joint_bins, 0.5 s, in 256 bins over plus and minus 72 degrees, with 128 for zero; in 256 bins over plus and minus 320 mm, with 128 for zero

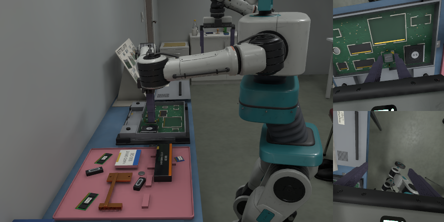R joints 141 86 -110 124 -69 112 -65, 299 -379 219, 0 0 -100, -96 -29 0, 128. L joints 83 23 -86 91 84 -92 -95, 471 75 43, -1 1 -100, -29 96 1, 37. Torso joints 354. Base. Camera 19 1152 503, 32 -88 -35, -94 -32 -4

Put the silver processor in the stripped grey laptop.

128 128 128 128 128 128 128 255 127 127 127 127 127 129 127 65 128 128 128 128
